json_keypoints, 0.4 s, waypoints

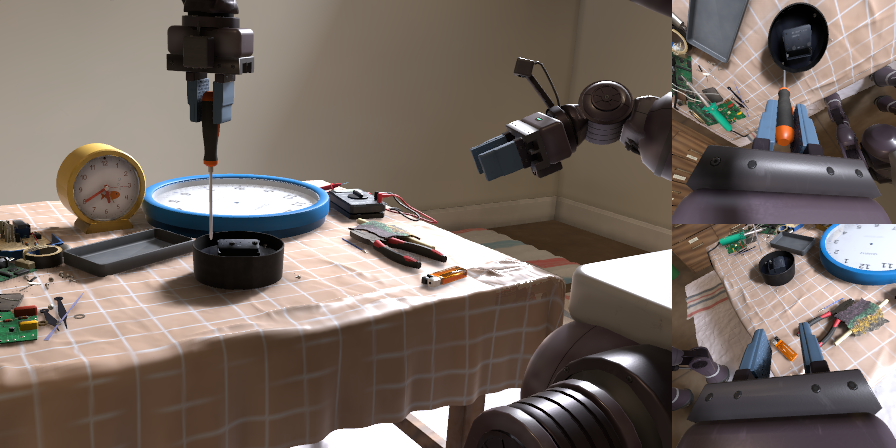R 572 -113 616, 41 81 -42, 89 -45 0, 36. L 688 247 679, -1 0 -100, -70 -71 1, 19. Camera -236 610 812, 83 -50 -27, -50 -86 4
{"right": {"points": [523.6, -210.5, 666.7, 547.0, -100.7, 615.8, 597.5, -125.9, 616.0]}, "left": {"points": [689.2, 246.1, 799.3, 674.1, 232.4, 679.4, 701.8, 260.6, 679.2]}}

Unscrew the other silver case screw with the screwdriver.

{"right": {"points": [523.6, -210.4, 666.2, 547.0, -100.6, 615.3, 597.4, -125.7, 615.4]}, "left": {"points": [692.7, 248.2, 780.7, 683.9, 241.6, 660.7, 699.6, 254.4, 660.6]}}
